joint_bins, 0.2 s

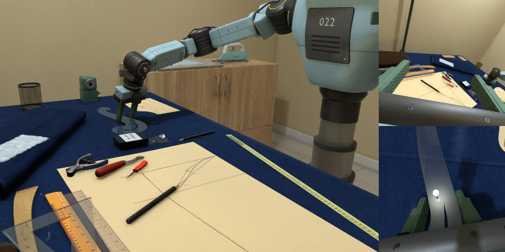R joints 47 63 -58 82 -128 80 91, 465 -534 15, 11 -33 -94, -95 -31 0, 49. L joints -1 37 43 138 -85 67 -9, 365 316 359, 77 -63 -7, -62 -77 14, 110. Torso joints 296. Camera 879 607 364, -49 -82 -31, -86 51 2

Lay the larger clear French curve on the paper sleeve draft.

128 129 128 129 128 129 128 104 128 128 128 128 128 128 128 255 128
